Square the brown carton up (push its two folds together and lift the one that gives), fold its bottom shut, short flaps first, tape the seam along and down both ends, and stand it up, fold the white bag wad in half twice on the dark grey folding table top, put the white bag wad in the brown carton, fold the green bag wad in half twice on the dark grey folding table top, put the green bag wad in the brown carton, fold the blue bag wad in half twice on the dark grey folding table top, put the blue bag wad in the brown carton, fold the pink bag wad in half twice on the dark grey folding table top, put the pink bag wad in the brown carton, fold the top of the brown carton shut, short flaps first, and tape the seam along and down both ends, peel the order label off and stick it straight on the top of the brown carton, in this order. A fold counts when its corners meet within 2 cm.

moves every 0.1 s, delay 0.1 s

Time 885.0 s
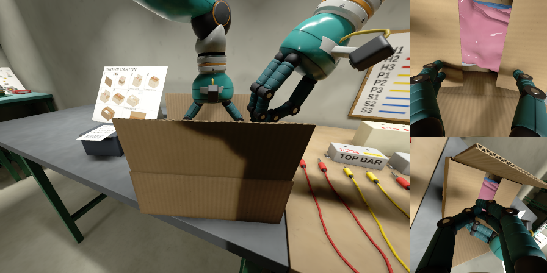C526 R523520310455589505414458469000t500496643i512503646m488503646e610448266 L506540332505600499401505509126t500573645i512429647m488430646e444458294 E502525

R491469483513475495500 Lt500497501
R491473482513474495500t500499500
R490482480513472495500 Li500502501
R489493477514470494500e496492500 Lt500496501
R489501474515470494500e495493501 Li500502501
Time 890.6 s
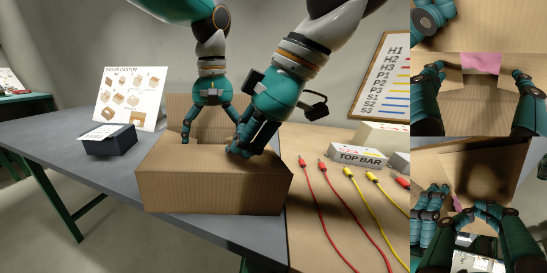C526 R514536311465591522488519403000t500496643i512501643m488503646e600453276 L506541332505600499401505509123t500571645i512431647m488430646e444459294 E502525

Ri500504503 L500501500
Rt500497501 L499491500t500501500i500499499
Rt500497501 L498478501t500497501i500502500m500504501
L495468502499496498500t500488500i500511500m500512500
Ri500505503 L492465501499492497500i500512500m500512500e484477495
Rt500497501 L489461502499488495500t500491500i500510500m500509500e478474493
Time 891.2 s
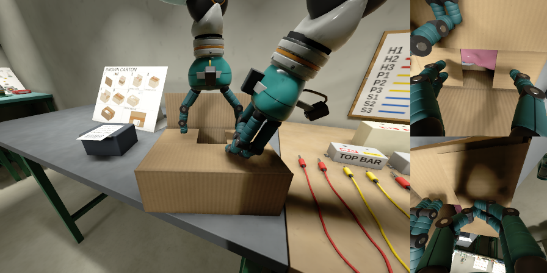C526 R514536311465591522488519403000t500495642i512501642m488503646e599453276 L504531332506600499400506505109t500564646i512437647m488438647e441455294 E502525

Ri500505504 L486460502499484493500t500496500m500504500e472476492
Ri500505504 L485468502498476490500t500497502i500506501m500506501e466482492
Rt500496501 L486475504498468486500t500504500i500501500m500501500e463485490
L487480505498464485500t500499499
L488479505498463485500t500492500i500506500m500506500
